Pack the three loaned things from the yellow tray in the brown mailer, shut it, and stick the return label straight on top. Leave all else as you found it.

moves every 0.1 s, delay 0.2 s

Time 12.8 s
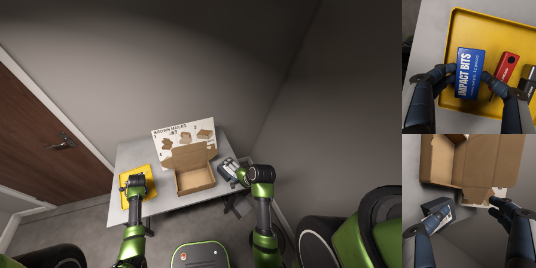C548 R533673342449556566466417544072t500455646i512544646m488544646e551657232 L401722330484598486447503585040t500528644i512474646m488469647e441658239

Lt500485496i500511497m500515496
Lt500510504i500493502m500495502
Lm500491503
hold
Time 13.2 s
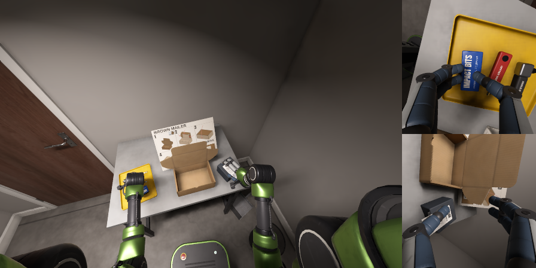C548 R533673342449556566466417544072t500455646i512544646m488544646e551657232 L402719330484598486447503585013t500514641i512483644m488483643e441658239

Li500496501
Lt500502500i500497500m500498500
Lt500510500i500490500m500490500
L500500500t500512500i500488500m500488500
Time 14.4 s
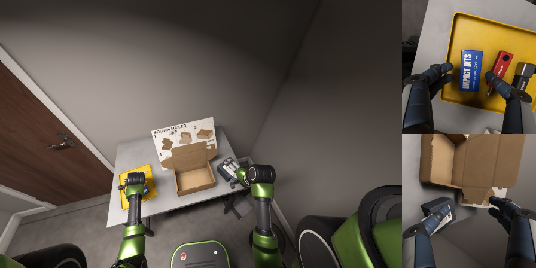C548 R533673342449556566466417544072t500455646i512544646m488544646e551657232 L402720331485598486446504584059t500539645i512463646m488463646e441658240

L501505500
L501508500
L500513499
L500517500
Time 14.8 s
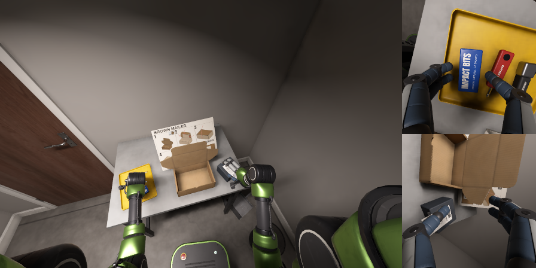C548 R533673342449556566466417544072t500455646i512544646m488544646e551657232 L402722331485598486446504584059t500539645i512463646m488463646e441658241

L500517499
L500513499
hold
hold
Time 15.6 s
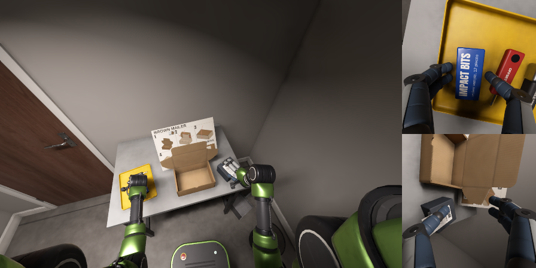C548 R533673342449556566466417544072t500455646i512544646m488544646e550657232 L402728332484598486446503584058t500538645i512463646m488463646e441658242

Lt500489498i500508499m500509499
Lt500483495i500513497m500515497
L500500498t500483495i500513497
L500497499t500485496i500514497m500514498
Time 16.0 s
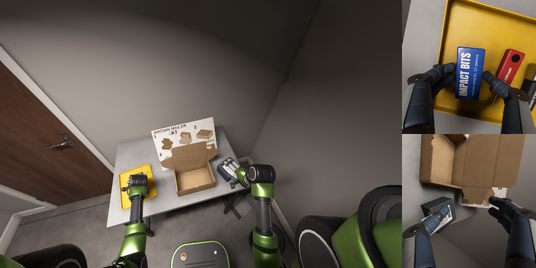C548 R533673342449556566466417544072t500455646i512544646m488544646e550657232 L402728332484598486445503584048t500532645i512468646m488466646e441658242

L499488499i500515497
L500478499
L500474499i500514497
L501476499
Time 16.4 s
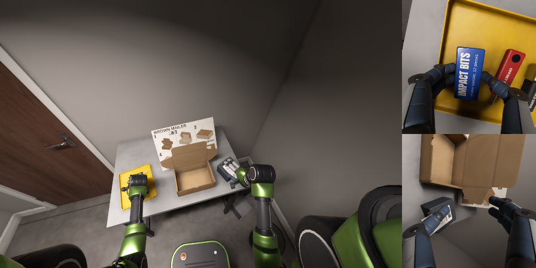C548 R533673342449556566466417544072t500455646i512544646m488544646e551657232 L402727331485598486445504584043t500529644i512470646m488469646e441658241

L500483499
hold
hold
hold
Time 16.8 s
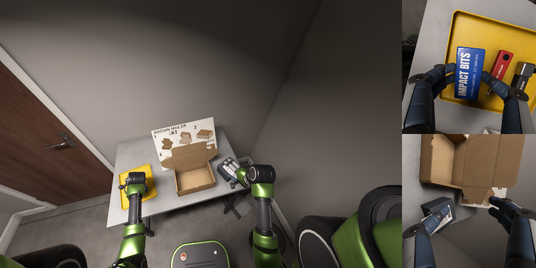C548 R533673342449556566466417544072t500455646i512544646m488544646e551657232 L402720331485598486445503584043t500529644i512470646m488470646e441658241

hold
L503497499501496499500
L506495500503490497500
L511492500507481494500
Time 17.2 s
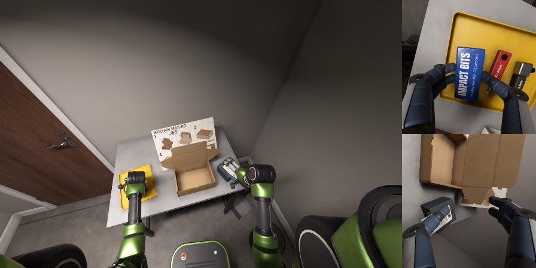C548 R533673342449556566466417544072t500455646i512544646m488544646e551657232 L402719331485598486445504584043t500529644i512470646m488470646e441658241

L516490501509472492500
L520488501511466490500
L521487502512462488500
L522487502512461488500
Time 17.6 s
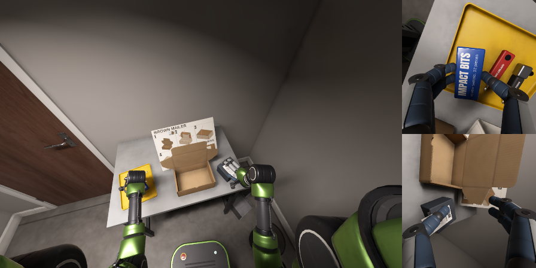C548 R533673342449556566466417544072t500455646i512544646m488544646e551657232 L405717332493599490430502572043t500529644i512470646m488470646e441658240

L522487501512460487500
L523487501511461487500
L523488501511460486500
L524488502510460486500
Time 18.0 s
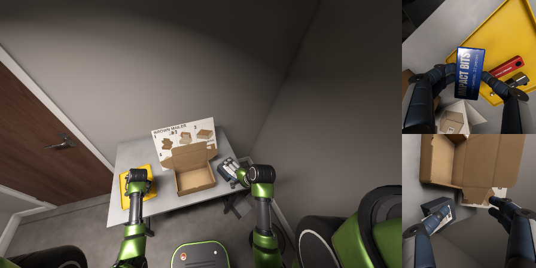C548 R533673342449556566466417544072t500455646i512544646m488544646e551657232 L413713333509599505406507533043t500529644i512470646m488470646e441658239

L524488502509460485500
L525488502509460485500
L525489502509460484500
L526489503508459484500
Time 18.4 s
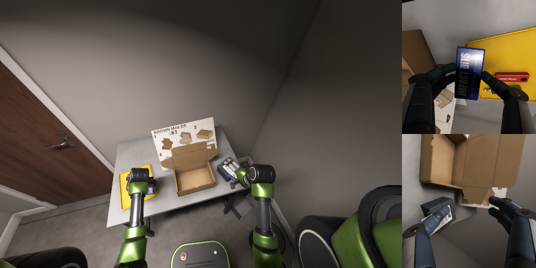C548 R533673342449556566466417544072t500455646i512544646m488544646e551657232 L423708334519594527405524482042t500529644i512470646m488470646e442658237

L527490503507459483500
L528490503506459483500
L529491503506459482500
L530491504505458482500
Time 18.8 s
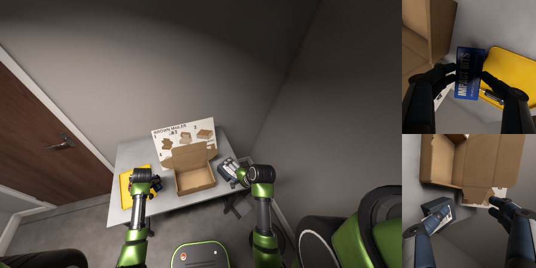C548 R533673342449556566466417544072t500455646i512544646m488544646e551657232 L431705336519588544426542447042t500529644i512470646m488470646e442658235

L531492505504457481500
L533493506503457481500
L534494507501457481500
L536496508500457481500
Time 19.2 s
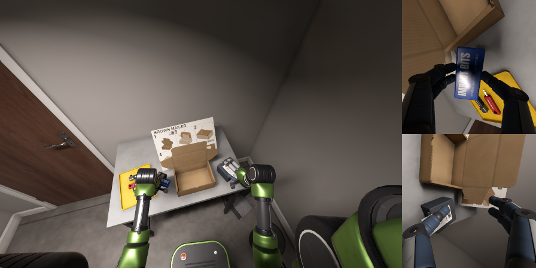C548 R533673342449556566466417544072t500455646i512544646m488544646e551657232 L442702338511581557471558424042t500529644i512470646m488470646e442658234

L537497509498457481500
L538498509496457481500
L538499510495457481500
L538500511494457482500
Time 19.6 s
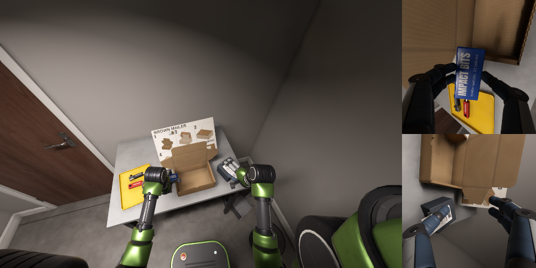C548 R533673342449556566466417544072t500455646i512544646m488544646e551657232 L456700342496580559533557425042t500529644i512470646m488470646e442658238

L539502512493458482500
L539503513493459482500
L539504513492459481500
L539505514492459482500
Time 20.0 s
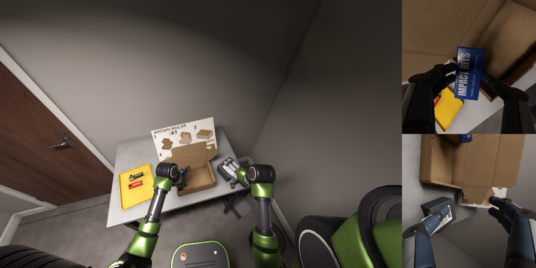C548 R533673342449556566466417544072t500455646i512544646m488544646e551657232 L467701345486586550573543446042t500529644i512470646m488470646e443658243

L539505515491459482500
L537506515492461483500
L534505514492464484500
L526504511494471488500
